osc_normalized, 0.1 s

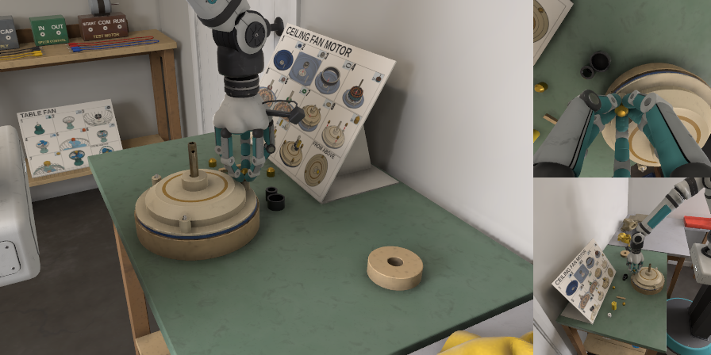R 522 140 89, 0 0 -100, -99 14 0, 15, tips 0 -16 147, 14 -5 148, 9 12 148, -9 12 148, -16 -6 147. Base. Camera 196 -640 511, 38 80 -46, 90 -43 -1

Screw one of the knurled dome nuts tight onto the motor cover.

[0.000, 0.000, 0.000, -0.002, 0.000, -0.318, 1.00, 0.000, 0.016, -0.010, -0.019, 0.006, -0.014, -0.014, -0.019, -0.015, 0.013, -0.022, -0.016, 0.023, 0.009, -0.017, 0.000, 0.000, 0.000]
